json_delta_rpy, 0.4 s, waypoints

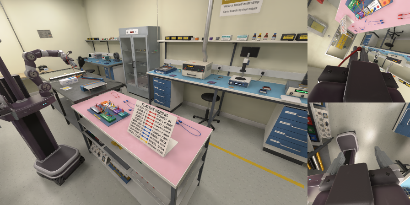R 309 -273 217, 0 0 -100, 0 -100 0, 94. L 308 433 491, 84 -6 -53, -12 95 -29, 11. Base. Camera 1640 -624 773, -32 82 -47, 94 35 -3

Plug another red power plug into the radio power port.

{"right": {"position": {"x": -0.2, "y": 0.1, "z": 0.1}, "rotation": {"roll": 0.0, "pitch": 0.1, "yaw": 0.0}}, "left": {"position": {"x": 4.0, "y": -4.2, "z": -19.6}, "rotation": {"roll": 2.8, "pitch": 5.0, "yaw": 1.6}, "grip": 0.00}}
